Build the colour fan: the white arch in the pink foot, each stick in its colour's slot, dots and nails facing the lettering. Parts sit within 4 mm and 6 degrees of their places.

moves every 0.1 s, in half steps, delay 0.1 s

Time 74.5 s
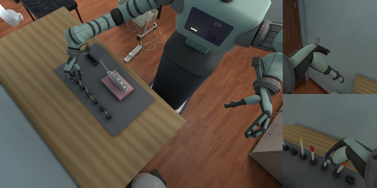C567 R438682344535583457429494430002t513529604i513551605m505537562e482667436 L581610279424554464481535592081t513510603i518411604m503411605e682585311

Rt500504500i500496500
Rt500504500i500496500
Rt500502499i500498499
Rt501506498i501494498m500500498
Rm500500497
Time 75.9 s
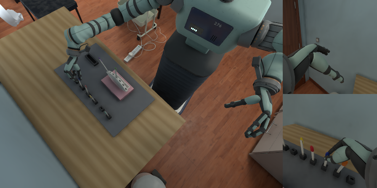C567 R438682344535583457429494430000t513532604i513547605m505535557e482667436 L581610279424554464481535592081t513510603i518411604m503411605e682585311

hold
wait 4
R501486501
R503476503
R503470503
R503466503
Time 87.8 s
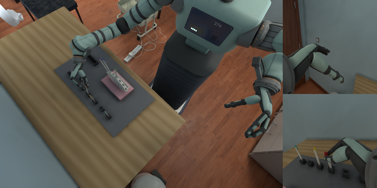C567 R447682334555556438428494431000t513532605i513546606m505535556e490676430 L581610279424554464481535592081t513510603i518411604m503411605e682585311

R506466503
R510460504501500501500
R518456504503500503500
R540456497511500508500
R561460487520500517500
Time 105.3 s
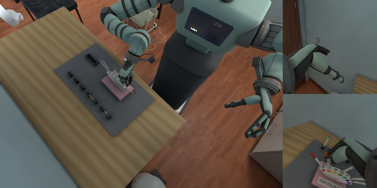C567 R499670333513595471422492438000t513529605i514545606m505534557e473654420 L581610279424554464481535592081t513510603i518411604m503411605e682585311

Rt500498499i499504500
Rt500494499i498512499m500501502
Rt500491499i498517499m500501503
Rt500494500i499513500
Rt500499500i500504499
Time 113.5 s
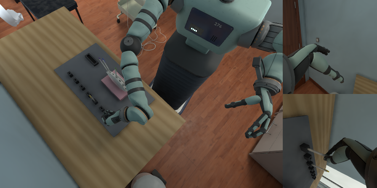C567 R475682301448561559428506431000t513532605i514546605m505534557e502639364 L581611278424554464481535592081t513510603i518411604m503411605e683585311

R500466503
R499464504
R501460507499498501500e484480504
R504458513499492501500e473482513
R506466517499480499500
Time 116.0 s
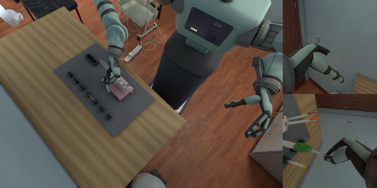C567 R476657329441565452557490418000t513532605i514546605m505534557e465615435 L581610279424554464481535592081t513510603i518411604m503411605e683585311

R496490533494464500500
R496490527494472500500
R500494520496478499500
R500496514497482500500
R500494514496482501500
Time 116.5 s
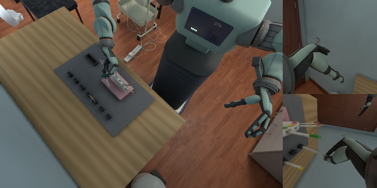C567 R475655336457562434577487437000t513532605i514546605m505534557e468604446 L581610279424554464481535592081t513510603i518411604m503411605e682585311

R497492520496478501500
R496492527496472501500
R499492533494466503500e507484504
R497496534494464503500e503502511
R496498535496462501500e499512507
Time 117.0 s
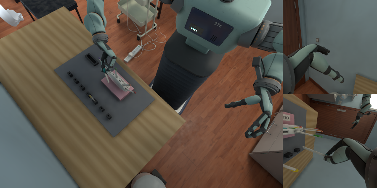C567 R475653341474556422590485460000t513532605i514546605m505534557e471593446 L581610279424554464481535592081t513510603i518411604m503411605e682585311

R496496533493462501500e497512503
R496494530493462501500e496508496
R497494528493462504500
R499494527493462504500
R500496525492464503500
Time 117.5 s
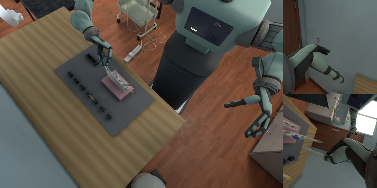C567 R474652350503551414599487495000t513532605i514546605m505534557e471595447 L581610279424554464481535592081t513510603i518411604m503411605e682585311

R500496525492464503500
R500496525492462503500
R500496523492462503500
R500496520493464504500
R502498518492464506500
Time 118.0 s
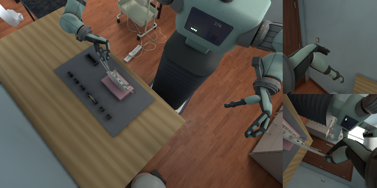C567 R474652356531544416595491531000t513532605i514546605m505534557e468597441 L581610279424554464481535592081t513510603i518411604m503411605e682585311

R504500518490464504500
R504498516490464504500e493506462
R503498514493468504500e493504459
R504500510493472504500
R506500508493476504500
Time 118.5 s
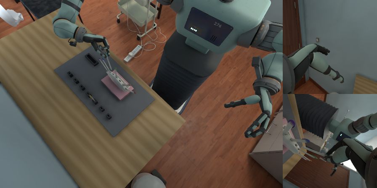C567 R475652361555540427580498560000t513532605i514546605m505534557e467598432 L581611279424554464481535592081t513510603i518411604m503411605e682585311

R506500508496482504500
R510504510497488503500
R510504507499494501500
hold
R503498503
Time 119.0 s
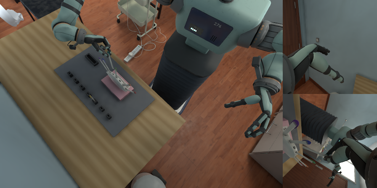C567 R476654363563539433572502569000t513532605i514546605m505534557e466599429 L581610279424554464481535592081t513510603i518411604m503411605e683585311

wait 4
R503496500
R504496499
R504496499
hold
hold
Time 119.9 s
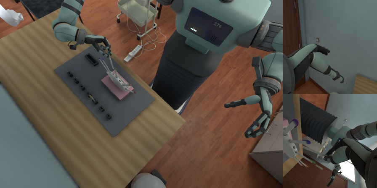C567 R477654362563539433572502569000t513532605i514546605m505534557e466599429 L581610279424554464481535592081t513510603i518411604m503411605e683585311

R497506489
R491514477501500499500
R493518479503500497500
R497520486
R501518493
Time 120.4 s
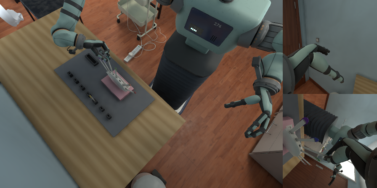C567 R475657358564539434572500569000t513532605i514546605m505534557e466602424 L581611279424554464481535592081t513510603i518411604m503411605e683585311

R506514497
R507516499
R507520499
R506520497
R506516497500500500500
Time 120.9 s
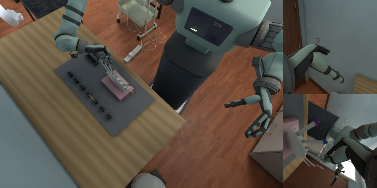C567 R476663357564539433572500569000t513532605i514546605m505534557e465605421 L581610279424554464481535592081t513510603i518411604m503411605e683585311

R504508499
hold
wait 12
Rt500504499i500497499
Rt501500500i500499500
Rt500499500i500501500
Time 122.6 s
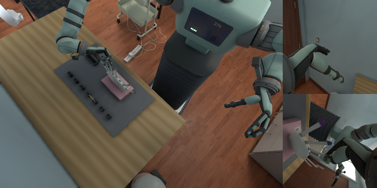C567 R477665356564539434572500569000t513532605i514546605m505534557e465607420 L581610279424554464481535592081t513510603i518411604m503411605e683585311

Rt500498500i500502500
Rt500498500i500502500
Rt500497500i500503500
Rt500493500i499507500m500500502
hold
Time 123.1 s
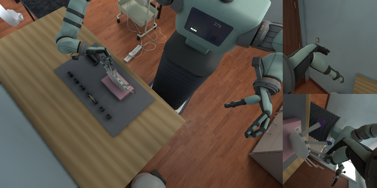C567 R477665356564539434572500569000t513529605i514549605m505534557e465607420 L581610279424554464481535592081t513510603i518411604m503411605e683585311

Rm500502504
hold
Ri500501500
hold
Rm500501501
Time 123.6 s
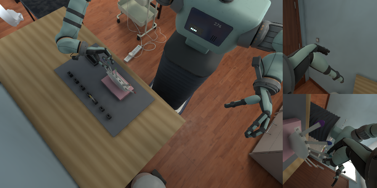C567 R477665356564539434572500569011t513523605i513555606m505536562e465607420 L581610279424554464481535592081t513510603i518411604m503411605e683585311

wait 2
R493486510m500500501
R485474519
R480468517494494506500
R482470510487486513500e501486493
R483474503483480517500e503484483
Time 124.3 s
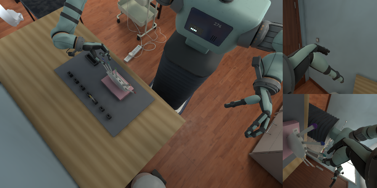C567 R473660359565539434570504571011t513523605i513555606m505536562e465605422 L581610279424554464481535592081t513510603i518411604m503411605e683585311

R484478499482476519500
R486482494480476520500
R486484492479476521500
R486484489479476521500
R486484489479476521500
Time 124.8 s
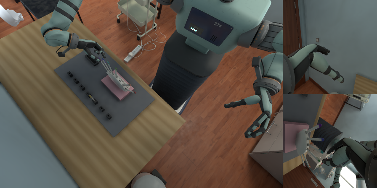C567 R468656358572539442549530582011t513523605i513555606m505536562e466601418 L581611279424554464481535592081t513510603i518411604m503411605e683585311

R487486487479476521500
R487488485479476521500
R486490483479476521500
R486490483479476521500
R487492482479476521500
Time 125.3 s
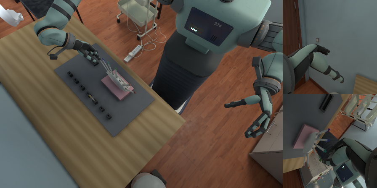C567 R464653354576543451522554581011t513523605i513555606m505536562e467598414 L581610279424554464481535592081t513510603i518411604m503411605e683585311

R487494482479478521500
R488494480479478521500
R488494480480476523500
R488496480480476523500
R488498480479476521500
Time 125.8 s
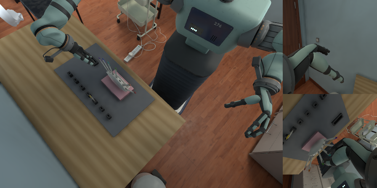C567 R460653348577550460492570570011t513523605i513555606m505536562e468596411 L581610279424554464481535592081t513510603i518411604m503411605e683585311

R488498480479476521500
R488500480479478521500
R488500480479478521500
R488502480479476521500
R491502480479476521500e503494500
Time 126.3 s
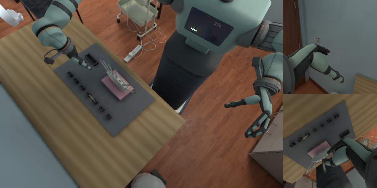C567 R456654343575557466463578550011t513523605i513555606m505536562e469595410 L581610279424554464481535592081t513510603i518411604m503411605e683585311

R493504482479476521500
R490504482479478521500
R491506483479478521500
R491508483479476521500
R491508483479476521500
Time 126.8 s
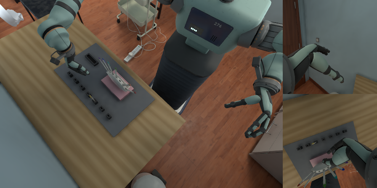C567 R453656337570565471439576523011t513523605i513555606m505536562e468595412 L581610279424554464481535592081t513510603i518411604m503411605e683585311

R494510483479476521500
R496510484479476521500
R494510486479478521500
R496512487478478520500
R497512489479476521500
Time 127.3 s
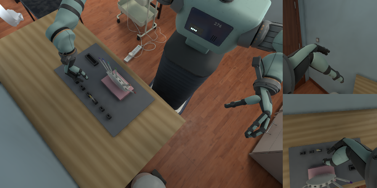C567 R451660332563573472423563493011t513523605i513555606m505536562e467597415 L581610279424554464481535592081t513510603i518411604m503411605e683585311

R497514489479476521500
R497514489479476521500
R497516492479476521500
R500514492478476520500
R500516494478476520500
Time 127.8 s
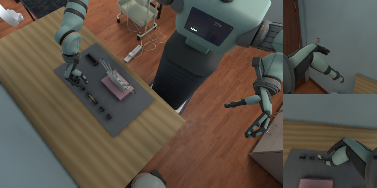C567 R450665329554579471418543463011t513523605i513555606m505536562e466601420 L581610279424554464481535592081t513510603i518411604m503411605e683585311

R501516496479478521500
R501516496480478520500
R503516497482478519500
R504514499482480519500
R504512499485484516500
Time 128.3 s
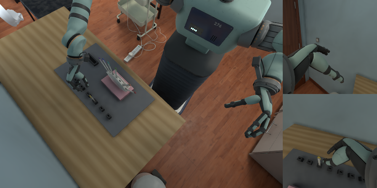C567 R450670327546582466423518439011t513523605i513555606m505536562e465606424 L581610279424554464481535592081t513510603i518411604m503411605e683585311

R504508499489486511500
R504508499490490507500
R504508499493494504500
R504504499497496503500
hold
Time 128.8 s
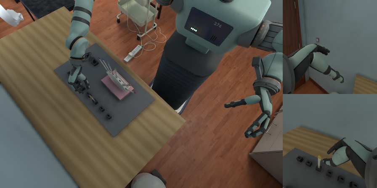C567 R450673326543583463428506431011t513523605i513555606m505536562e465610426 L581610279424554464481535592081t513510603i518411604m503411605e683585311

hold
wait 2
R510508496
R517522489
R518526484500502500500e500504472
R517526486
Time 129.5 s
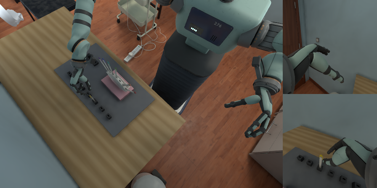C567 R452676325543583463429506430011t513523605i513555606m505536562e464611424 L581610279424554464481535592081t513510603i518411604m503411605e683585311

R515520490
R511516494
hold
R503500500
hold
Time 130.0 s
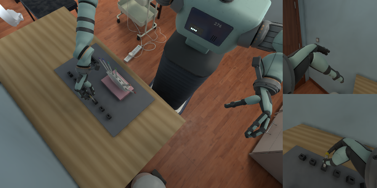C567 R455682322542583463428506431011t513523605i513555606m505536562e465612420 L581610279424554464481535592081t513510603i518411604m503411605e683585311

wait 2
Rt500506500i500495500
hold
Rt500506500i500494500
Rt500506500i501494500
Rt500506500i501494500
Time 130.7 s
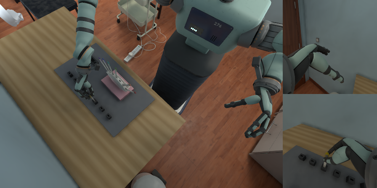C567 R455682322542583463428506431002t513528605i513550606m505536563e465612420 L581610279424554464481535592081t513510603i518411604m503411605e683585311

Rt500506500i501494500
Rt500504499
Rt500505498i501494498m500500499
Rt500508497i501491497m500500497
Ri501492497
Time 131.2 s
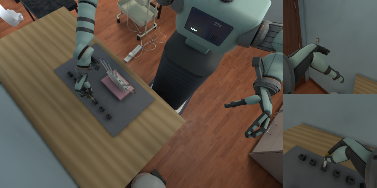C567 R455682322542583463428506431000t513531605i514546606m505536562e465612420 L581610279424554464481535592081t513510603i518411604m503411605e683585311

Rt501511497i501491497m500500497
Rt501510497m500500497
hold
hold
Rt501508498i501492498m500498499
hold
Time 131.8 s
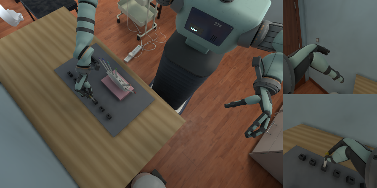C567 R455682322542583463428506431000t513532605i513546606m505537558e465612420 L581610279424554464481535592081t513510603i518411604m503411605e683585311

hold
Rm500499500
hold
Rt501507498i501494498
hold
hold
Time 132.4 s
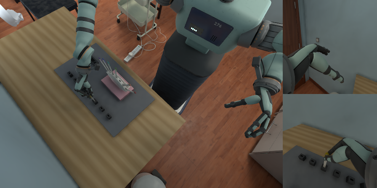C567 R455682322542583463428506431000t513531605i514545606m505534557e465612420 L581610279424554464481535592081t513510603i518411604m503411605e683585311

hold
R503486500
R503474500
R500466500
R501464501
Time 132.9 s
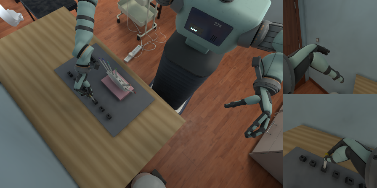C567 R455679322542583463428506431000t513530606i514544606m505534557e465611420 L581610279424554464481535592081t513510603i518411604m503411605e683585311

R507460504500504500500
R510458507501508501500
R514466508503518503500
R516476510503530503500
R517480508501534504500
